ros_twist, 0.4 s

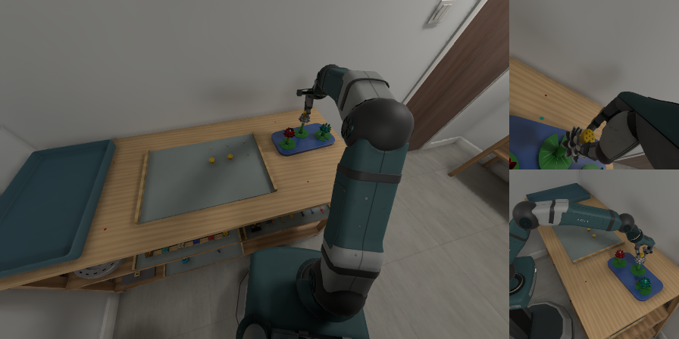R 731 10 148, 0 0 -100, 100 -1 0, 10, tips 12 28 125, 17 60 126, 7 45 70. Camera 14 180 616, 60 6 -80, 10 -99 0

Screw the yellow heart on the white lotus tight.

twist: {linear: {x: 0.000, y: 0.001, z: 0.000}, angular: {x: 0.00, y: 0.00, z: 0.00}}
gripper: {position: 0.017}
thumb: {thumb_x: -0.012, thumb_y: -0.050, thumb_z: 0.009}
index: {index_x: -0.003, index_y: 0.049, index_z: 0.012}
middle: {middle_x: 0.000, middle_y: 0.000, middle_z: 0.000}
